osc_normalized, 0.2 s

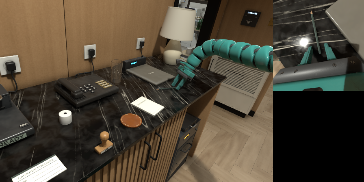R 707 -435 15, 19 41 -89, 90 -43 0, 40. Camera 249 508 506, 55 -68 -48, -73 -67 12

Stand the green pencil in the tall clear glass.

[0.001, 0.004, 0.007, 0.000, 0.000, 0.000, 1.00]
